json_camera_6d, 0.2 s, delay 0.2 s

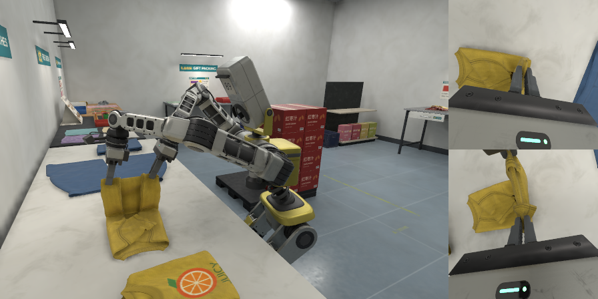R -256 89 935, -46 89 5, -41 -26 88, 6. L -386 104 879, -25 96 15, -41 -25 88, 7. Base. Camera 1295, 1 -96 -27
{"right": {"position": [-0.256, 0.089, 0.935], "rotation": [-0.791, -0.379, -0.480, -0.408, -0.256, 0.876], "gripper": 0.006}, "left": {"position": [-0.386, 0.104, 0.879], "rotation": [-0.877, -0.159, -0.453, -0.408, -0.249, 0.878], "gripper": 0.007}, "base": [0.000, 0.000, 0.000]}

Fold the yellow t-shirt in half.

{"right": {"position": [-0.251, 0.085, 0.948], "rotation": [-0.800, -0.386, -0.459, -0.384, -0.258, 0.887], "gripper": 0.005}, "left": {"position": [-0.382, 0.099, 0.895], "rotation": [-0.888, -0.164, -0.429, -0.382, -0.253, 0.889], "gripper": 0.007}, "base": [0.009, 0.000, 0.037]}
